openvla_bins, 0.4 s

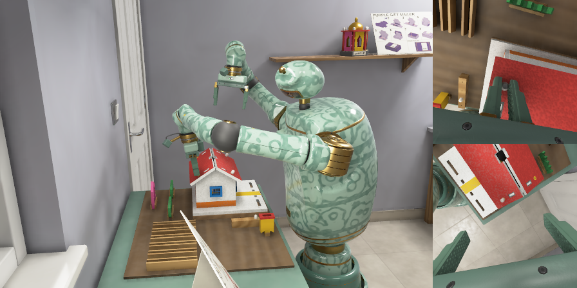R 55 -163 1604, -10 97 23, -96 -15 22, 110. L -74 102 1444, 17 95 28, -8 -27 96, 11. Base. Camera 1479, -3 -96 -28

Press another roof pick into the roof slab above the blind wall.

128 128 128 128 128 128 255 126 125 127 128 128 128 17 128 128 128
